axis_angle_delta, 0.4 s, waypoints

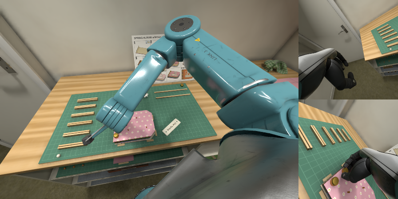R 435 -74 59, 0 0 -100, 99 -16 0, 16, tips 14 31 124, 24 61 125, 6 63 125. L 362 417 307, 0 0 -100, -100 0 0, 13, tips 17 -27 107, 17 -67 108, 6 -44 74. Base. Head -37 47. Camera 161 -48 470, 54 -41 -73, -60 -80 0

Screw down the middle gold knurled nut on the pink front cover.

right position: -0.1 -0.1 0.0; rotation: 0.00 -0.01 1.00 50.6; gripper: 2.0; thumb: 0.0 -0.1 0.0; index: 0.0 0.2 0.0; middle: 0.0 0.1 0.0
left position: 0.0 0.0 0.0; rotation: 0.96 0.14 0.24 0.1; gripper: 1.3; thumb: 0.0 0.0 0.0; index: 0.1 0.0 0.0; middle: 0.0 0.0 0.0
base: 0.0 0.0 0.0
